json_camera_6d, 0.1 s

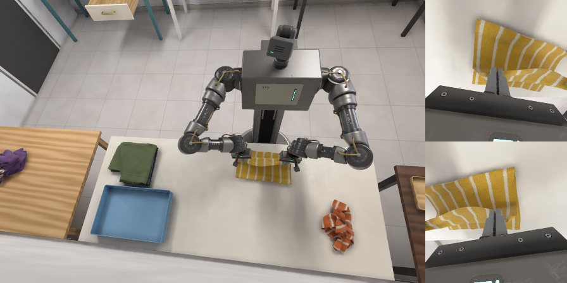R 192 114 1441, 28 48 83, -95 1 32, 2. L 423 130 1401, -6 45 89, -99 -14 0, 2. Base. Camera 2270, -12 -42 -90
{"right": {"position": [0.192, 0.114, 1.441], "rotation": [-0.140, 0.879, -0.456, -0.949, 0.013, 0.316], "gripper": 0.002}, "left": {"position": [0.423, 0.130, 1.401], "rotation": [-0.125, 0.880, -0.458, -0.990, -0.139, 0.002], "gripper": 0.002}, "base": [0.000, 0.000, 0.000]}

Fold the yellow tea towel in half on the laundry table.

{"right": {"position": [0.187, 0.127, 1.411], "rotation": [-0.123, 0.880, -0.459, -0.951, 0.029, 0.309], "gripper": 0.000}, "left": {"position": [0.419, 0.139, 1.373], "rotation": [-0.108, 0.881, -0.460, -0.992, -0.124, -0.005], "gripper": 0.000}, "base": [0.000, 0.000, 0.000]}
